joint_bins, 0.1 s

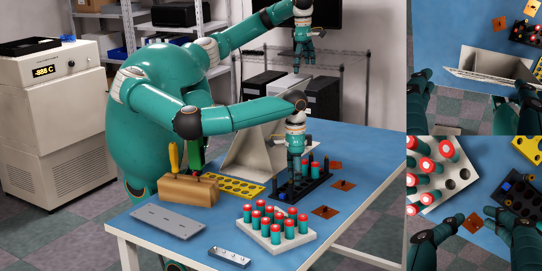R joints 82 44 -60 77 -99 94 110, 551 -157 118, -1 1 -100, -47 88 1, 29, tips 0 -24 145, 12 22 147, -12 23 147. L joints 94 88 -55 107 -69 106 -44, 400 329 333, 0 0 -100, 0 -100 0, 126, tips 0 75 145, 12 -74 147, -12 -74 147. Torso joints 473. Base. Camera 1053 -1454 793, -50 79 -35, 86 50 -8

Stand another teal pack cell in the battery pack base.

126 134 129 123 128 126 121 59 128 128 128 128 128 128 128 128 128 128 128 128 128 128 128 128 255 128 128 128 128 128 128 128 128 128 128 128 128 128
